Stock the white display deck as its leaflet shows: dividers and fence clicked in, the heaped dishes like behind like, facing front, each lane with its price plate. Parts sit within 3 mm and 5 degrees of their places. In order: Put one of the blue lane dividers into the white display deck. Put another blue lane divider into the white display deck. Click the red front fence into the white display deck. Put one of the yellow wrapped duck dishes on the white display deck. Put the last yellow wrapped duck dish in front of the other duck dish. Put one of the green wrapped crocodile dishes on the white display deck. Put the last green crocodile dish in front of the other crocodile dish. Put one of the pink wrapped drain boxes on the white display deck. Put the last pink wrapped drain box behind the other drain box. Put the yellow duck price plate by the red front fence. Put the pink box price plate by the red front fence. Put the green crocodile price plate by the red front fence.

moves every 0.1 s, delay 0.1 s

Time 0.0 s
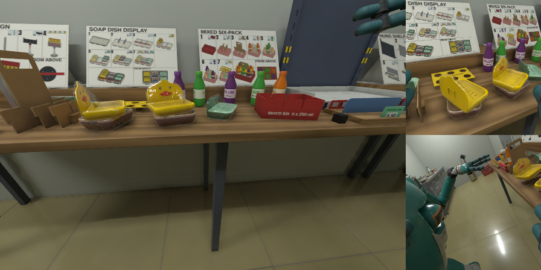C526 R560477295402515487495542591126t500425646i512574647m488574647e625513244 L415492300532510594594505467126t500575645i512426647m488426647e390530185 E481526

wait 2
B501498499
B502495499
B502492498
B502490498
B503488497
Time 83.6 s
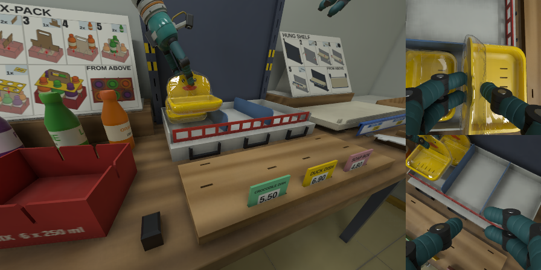C526 R558472332454582533559501580023t500480645i512519646m488520646e631460267 L487509348545589501531486406014t500516646i512485647m488484647e432462279 E481526

L500501500
L500507500499500500500
L500514500498500501500
L500521500
L500525500
L500523500
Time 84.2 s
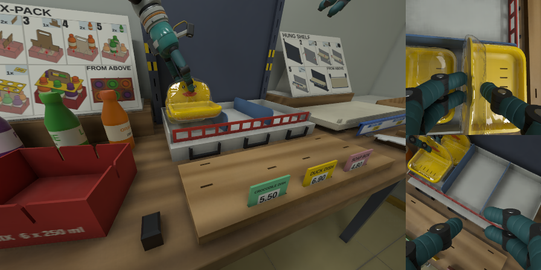C526 R558472332454582533559501580023t500480645i512519646m488520646e631460267 L487517348544590499531484406014t500516646i512485647m488484647e433466279 E481526

L500519500
L500515500
L500511500
L500506500
hold
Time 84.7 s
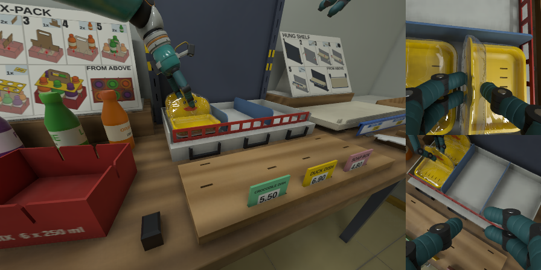C526 R558472332454582533559501580023t500480645i512519646m488520646e631460267 L487525348544590499531484406014t500516646i512485647m488484647e433470279 E481526

hold
Lt500494498i500504499m500504499
Lt500499500i500501500m500501500
Lt500502500i500498500m500499500
Lt500503500i500497500m500497500
Lt500504500i500496500m500496500
Lt500508500i500492500m500492500
hold
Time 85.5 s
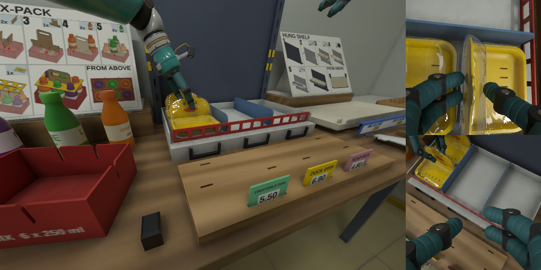C526 R558472332454582533559501580023t500480645i512519646m488520646e631460267 L487525348544590499531484406024t500522646i512480647m488479647e434470279 E481526

hold
hold
hold
L500493500
L500481500
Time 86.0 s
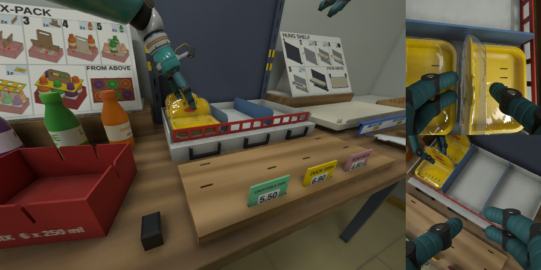C526 R558472332454582533559501580023t500480645i512519646m488520646e631460267 L487524348544590499531484406034t500526646i512475647m488475647e433469279 E481526

L500472500
L500468499
L502467493
L506468484
L507473478
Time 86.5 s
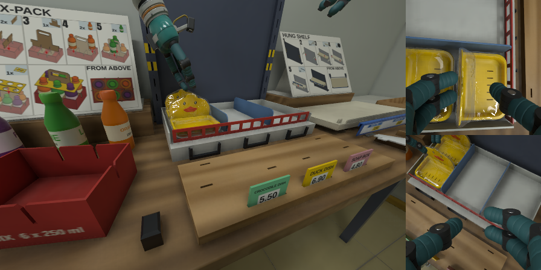C526 R558472332454582533559501580023t500480645i512519646m488520646e631460266 L489508344544590500531485406034t500526646i512475647m488475647e429461278 E481526

L507479479
L505486485
L503494493
hold
hold
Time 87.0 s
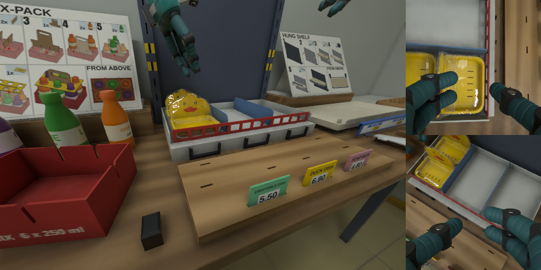C526 R558472332454582533559501580023t500480645i512519646m488520646e631460267 L491501338544590500531484406034t500526646i512475647m488475647e424457276 E481526

hold
B500499500
B500496500
B500492500
B501487500
B501483500
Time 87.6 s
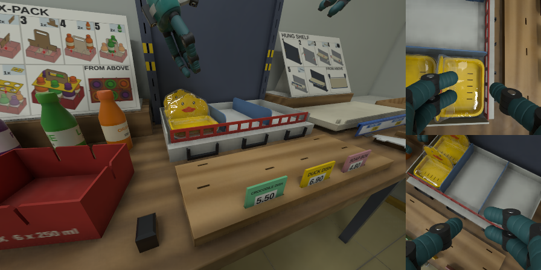C526 R558472332454582533559501580023t500480645i512519646m488520646e631460267 L491501338544590499531484406034t500526646i512475647m488475647e424457277 E481526

B501479500
B500475501
B500472501
B501469501
B501467500
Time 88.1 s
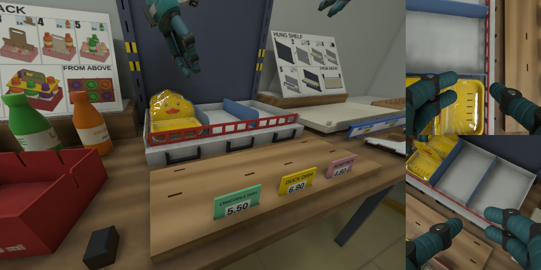C526 R558472332454582533559501580023t500480645i512519646m488520646e631460267 L491501338544590499531484406034t500526646i512475647m488475647e424457277 E481526

B501465500
L500500500 B501464500
B501463501
B501462501
B501462501
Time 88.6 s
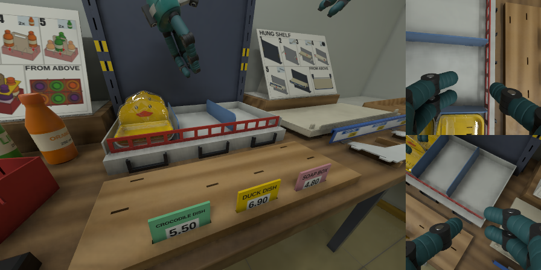C526 R558472332454582533559501580023t500480645i512519646m488520646e631460267 L491501338544590499531484406034t500526646i512475647m488475647e424457277 E481526

B501463500
B501464500
B501466500
B501468501
B501471501
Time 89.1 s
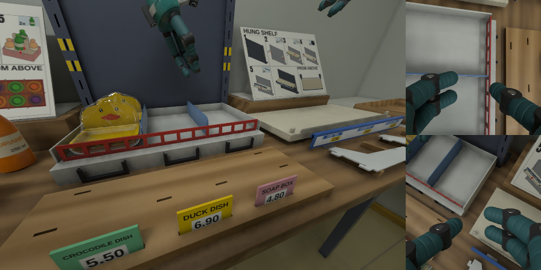C526 R558472332454582533559501580023t500480645i512519646m488520646e631460267 L491501338544590499531484406034t500526646i512475647m488475647e424457276 E481526

B500474500
B500477500
B500481500
B501485500
B501489500
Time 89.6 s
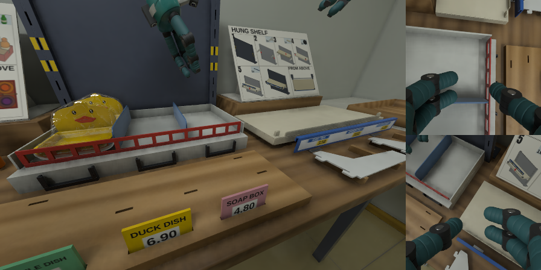C526 R558472332454582533559501580023t500480645i512519646m488520646e631460267 L491501338544590499531484406034t500526646i512475647m488475647e423457277 E481526

B500493501
hold
hold
hold
hold
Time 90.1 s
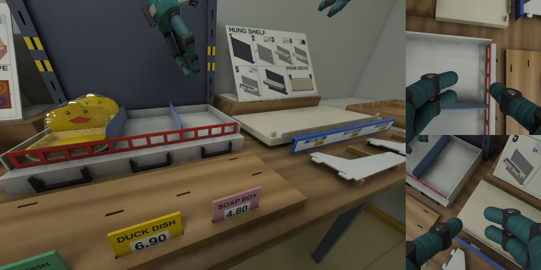C526 R558472332454582533559501580023t500480645i512519646m488520646e631460267 L491501338544590499531484406034t500526646i512475647m488475647e424457277 E481526

hold
hold
hold
hold
E510500
E535500
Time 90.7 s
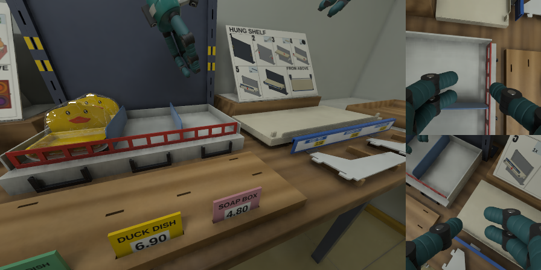C526 R558472332454582533560501580023t500480645i512519646m488520646e631460266 L491501338544590499531484406034t500526646i512475647m488475647e424457277 E482526

E569500
E600500
E618500
E619499
E601499
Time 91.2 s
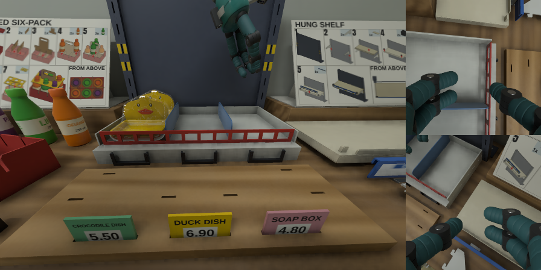C526 R598472296472582549588501548023t500480645i512519646m488520646e636460206 L539501330540590481488484402034t500526646i512475647m488475647e452457303 E506526

E568500
hold
hold
hold
hold
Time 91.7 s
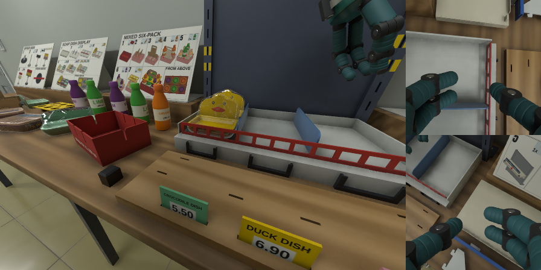C526 R614472264488582555598501520023t500480645i512519646m488520646e624460166 L568501313532590470460484410034t500526646i512475647m488475647e477457313 E524526

hold
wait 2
E492500
E477500
E466500
E470500
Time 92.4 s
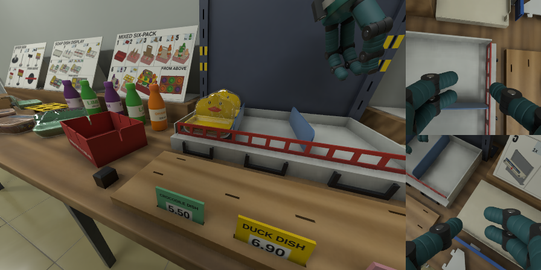C526 R611472272484582554596501526023t500480645i512519646m488520646e628460175 L562501318534590472466484407034t500526646i512475647m488475647e471457311 E520526

hold
hold
hold
hold
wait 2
L486500501501498500500t500501500i500498500m500499500
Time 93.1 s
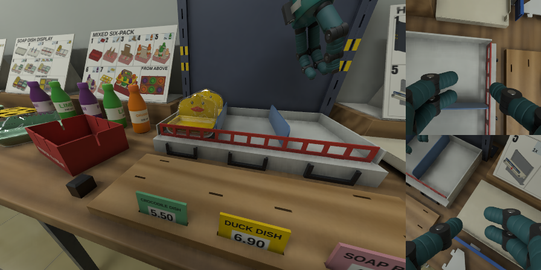C526 R608472279481582553595501533023t500480645i512519646m488520646e631460183 L556501322536590474472484405034t500526646i512475647m488475647e466457309 E516526

L471500503501495500500t500510500i500490500m500491500
L458500505502493499500t500518500i500482500m500482500
L451500506502492499500t500524499i500475499m500476499
L447501506502491500500t500527499i500473499m500473499
L448500506502491500500t500523499i500476499m500476499
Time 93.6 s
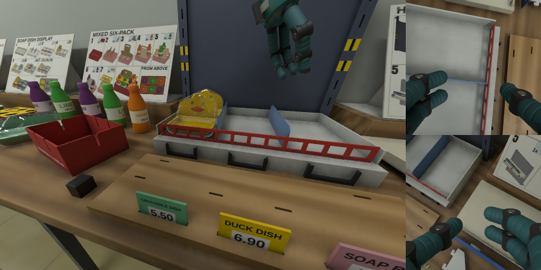C526 R608472279481582553595501533023t500480645i512519646m488520646e631460183 L537502324539590482483488402073t500546646i512456647m488456647e439457314 E516526

L448500506502492500500
L447501506502492500500i500492500e446495491
L447501506502491500500e447494487
L448500505502491500500e449494483
L448500505502492500500
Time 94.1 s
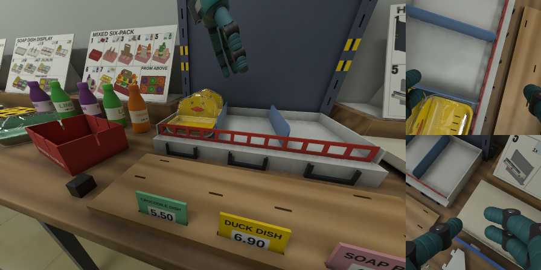C526 R608472279481582553595501533023t500480645i512519646m488520646e631460183 L508502328542590493500493400111t500564645i512436646m488436647e409454308 E516526

L448500506502492501500
L448501507502491501500
L448500506502491500500
L447501506502491500500
L447501506502492501500
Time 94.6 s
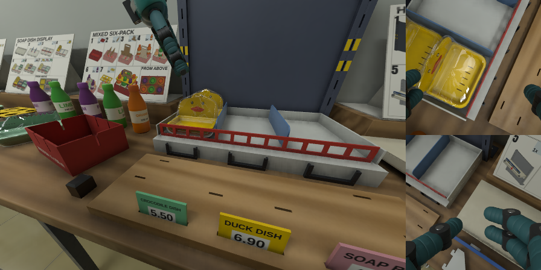C526 R608472279481582553595501533023t500480645i512519646m488520646e631460183 L479502331542591504517497401111t500565645i512436647m488436647e386452293 E516526

L448501506502492501500
L448500506502491501500
L448500506502491501500
L448500505502491501500
L448501506502491501500
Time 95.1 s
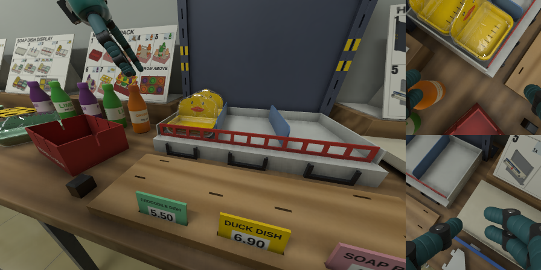C526 R608472279481582553595501533023t500480645i512519646m488520646e631460183 L451502334540591515533501405111t500565645i512436647m488436647e371447274 E516526

L448501506502491501500
L448500506502491501500
L448500506503491502500
L448501506503491502500e493492473
L448501506502491501500
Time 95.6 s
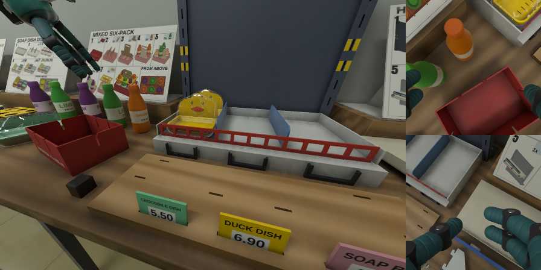C526 R608472279481582553595501533023t500480645i512519646m488520646e631460183 L422502338534590526548507413111t500565645i512436647m488436647e365440257 E516526

L448500506502491501500
L448501506502491502500
L448500506502491502500
L448500506502491502500
L448501506502491502500
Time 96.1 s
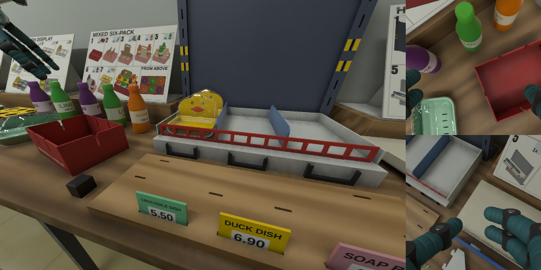C526 R608472279481582553595501533023t500480645i512519646m488520646e631460183 L394502341527590534562511422111t500565645i512436647m488436647e364437248 E516526

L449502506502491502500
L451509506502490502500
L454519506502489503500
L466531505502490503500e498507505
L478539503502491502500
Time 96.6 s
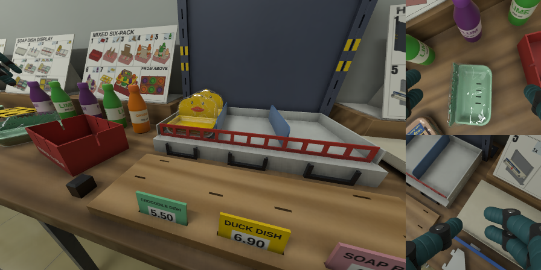C526 R608472279481582553595501533023t500480645i512519646m488520646e631460183 L367508345517589541574516435111t500565645i512436647m488436647e364439249 E516526

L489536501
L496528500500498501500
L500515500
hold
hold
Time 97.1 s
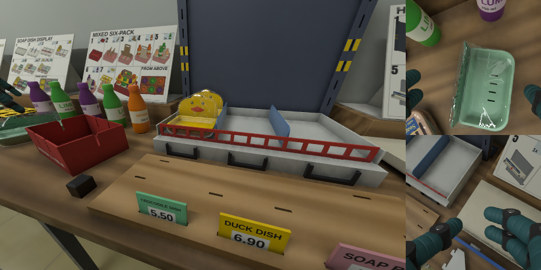C526 R608472279481582553595501533023t500480645i512519646m488520646e631460183 L363523345513589543578518440111t500565645i512436647m488436647e364441252 E516526

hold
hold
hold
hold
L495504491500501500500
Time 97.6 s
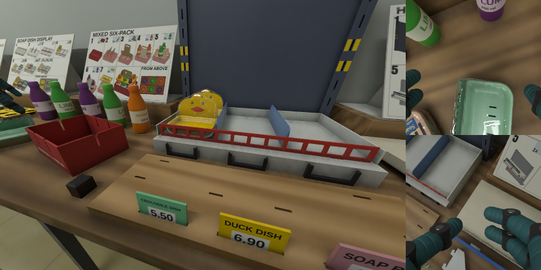C526 R608472279481582553595501533023t500480645i512519646m488520646e631460183 L363523345513589543578518440111t500565645i512436647m488436647e364441252 E516526

L490508482500502500500
L487510477500503500500
L487511476500504500500
L488515479500503500500
L491518483500502500500
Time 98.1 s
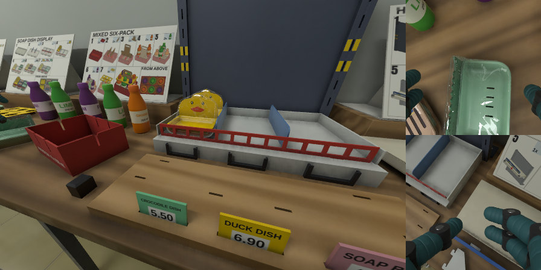C526 R608472279481582553595501533023t500480645i512519646m488520646e631460183 L357527335514589543575518437111t500565645i512436647m488436647e363439246 E516526

L495522490
L498524497
L500523500
L500519501
L500511500
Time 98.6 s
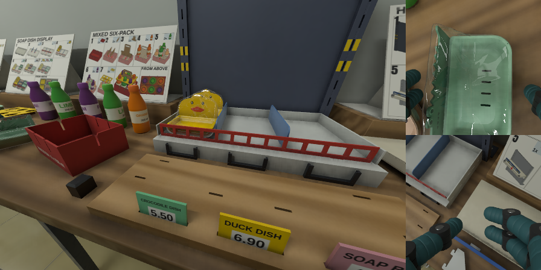C526 R608472279481582553595501533023t500480645i512519646m488520646e631460183 L355539331515589543574518436111t500565645i512436647m488436647e363442249 E516526

hold
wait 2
Lt500494500i500504500m500504500
Lt500493500i500505500m500505500
Li500505500m500505500
Lt500498500i500505500m500505500
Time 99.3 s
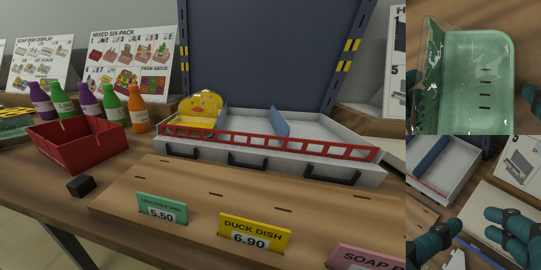C526 R608472279481582553595501533023t500480645i512519646m488520646e631460183 L355541331515589543574518436101t500559645i512440647m488440646e363443250 E516526

Li500505500m500505500
Lt500499500i500505500m500505500
Lt500498500i500505500m500506500
Lt500497500i500505500m500506500
Lt500497500i500506500m500506500
Lt500496500i500506500m500506500
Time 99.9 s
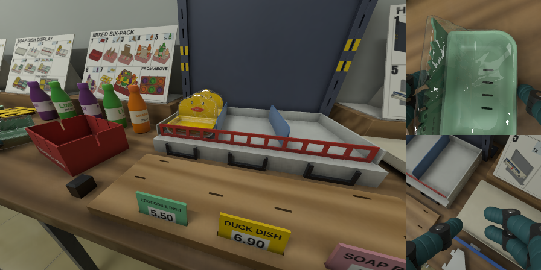C526 R608472279481582553595501533023t500480645i512519646m488520646e631460183 L355541331515589543574518436090t500556645i512448646m488450646e363443250 E516526

Lt500500501i500501500m500501500
Lt500491501i500507501m500507501
Lt500481500i500513500m500513500
Lt500474499i500518500m500518500
Lt500476499i500518500m500518499
Lt500474498i500521499m500520498
hold
L500495500m500520499
L500488500
L499482500
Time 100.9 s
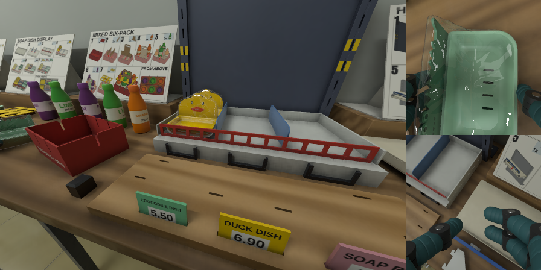C526 R608472279481582553595501533023t500480645i512519646m488520646e631460183 L355539331515589543574518436086t500554646i512450647m488452646e363442248 E516526

L500479500
L501480500
L500484500
L500491500
hold
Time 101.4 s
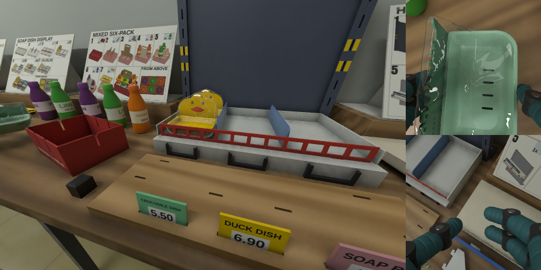C526 R608472279481582553595501533023t500480645i512519646m488520646e631460183 L355530331515589543574518436086t500554646i512450647m488451646e363439244 E516526

hold
hold
L500486500
L500470500
L500459499e501493483
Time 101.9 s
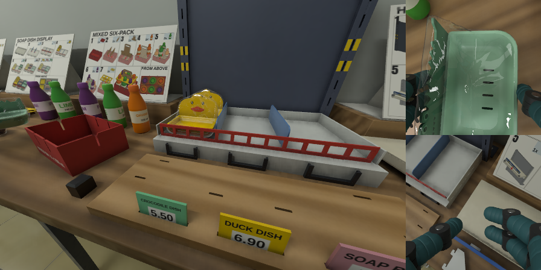C526 R608472279481582553595501533023t500480645i512519646m488520646e631460183 L355524331515589543574518436086t500554646i512450647m488451646e363437242 E516526

L500454499
L501451500500501500500
L506454500500502500500
L524468500500504500500
L542484500500506500500
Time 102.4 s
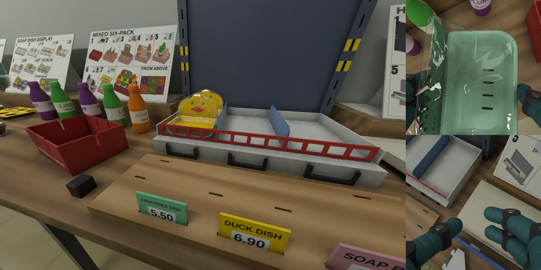C526 R608472279481582553595501533023t500480645i512519646m488520646e631460183 L360501331516589542572519434086t500554645i512450647m488451646e365433235 E516526

L551494500500507499500
L553498500500508499500
L554500500500508500500
L554500500500508500500e500501507
L554500500500508499500e499503510
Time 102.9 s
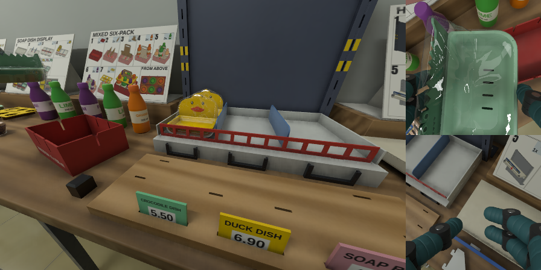C526 R608472279481582553595501532023t500480645i512519646m488520646e631460183 L389499331522589539562518424086t500554646i512450647m488451646e366431236 E516526

L554499500500508499500e499503513
L554500499500508499500
L553500499500508500500
L553500500500508500500
L554500500500508499500
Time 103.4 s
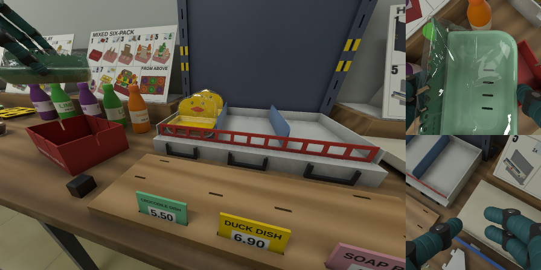C526 R608472279481582553595501532023t500480645i512519646m488520646e631460183 L418499331528589536550518416086t500554645i512450647m488451646e366433246 E516526

L554500500500508499500
L553500500500508499500
L553500500500508499500
L554499500500508499500
L554499500500508500500
